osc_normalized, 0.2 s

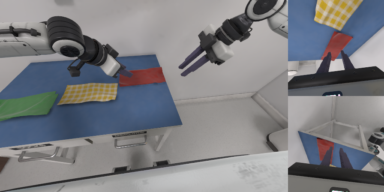R 491 -232 872, 25 39 -89, -96 0 -27, 30. L 529 28 861, 51 -40 -76, 79 57 23, 41. Base. Head -7 52. Camera 145 -9 1149, 62 -8 -78, -12 -99 0

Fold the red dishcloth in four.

[0.000, 0.000, 0.000, 0.000, 0.000, 0.000, 0.53, 0.034, -0.050, -0.028, -0.022, 0.056, 0.165, 0.36, 0.000, 0.000, 0.000, 0.000, 0.000]
